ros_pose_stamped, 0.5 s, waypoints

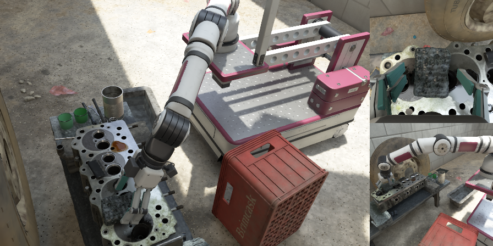R 957 563 523, 48 0 -88, -8 -100 -4, 99. Camera 1094 1075 1263, -37 -65 -66, -90 44 7
pose: {position: {x: 0.9573, y: 0.5634, z: 0.5230}, orientation: {x: -0.968, y: 0.042, z: -0.249, w: 0.009}}
gripper: {position: 0.0991}

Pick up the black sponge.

pose: {position: {x: 0.9599, y: 0.5631, z: 0.5167}, orientation: {x: -0.967, y: 0.042, z: -0.250, w: 0.010}}
gripper: {position: 0.0875}
